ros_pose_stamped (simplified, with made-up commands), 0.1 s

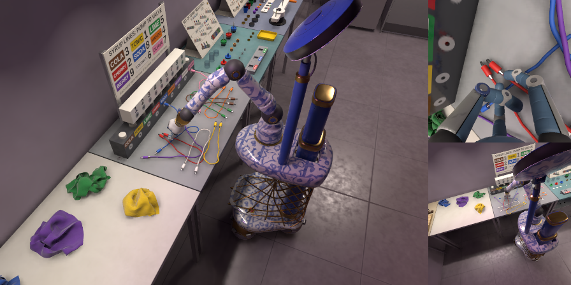R 578 191 890, 54 -8 -84, -83 12 -54, 25, tips 0 28 102, 15 8 146, -15 8 146. Base. Camera -143 1226 2169, 27 -62 -74, -92 -39 -1
pose: {position: {x: 0.5776, y: 0.1911, z: 0.8902}, orientation: {x: -0.628, y: 0.725, z: -0.216, w: 0.182}}
gripper: {position: 0.0255}
thumb: {thumb_x: 0.0000, thumb_y: 0.0281, thumb_z: 0.1021}
index: {index_x: 0.0147, index_y: 0.0084, index_z: 0.1463}
middle: {middle_x: -0.0150, middle_y: 0.0083, middle_z: 0.1460}
base: {forward: 0.0000, left: 0.0000, turn_left: 0.000}

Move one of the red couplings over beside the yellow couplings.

pose: {position: {x: 0.5827, y: 0.1894, z: 0.8852}, orientation: {x: -0.627, y: 0.726, z: -0.216, w: 0.182}}
gripper: {position: 0.0256}
thumb: {thumb_x: 0.0000, thumb_y: 0.0279, thumb_z: 0.1019}
index: {index_x: 0.0148, index_y: 0.0083, index_z: 0.1462}
middle: {middle_x: -0.0151, middle_y: 0.0087, middle_z: 0.1459}
base: {forward: -0.0001, left: 0.0000, turn_left: 0.000}
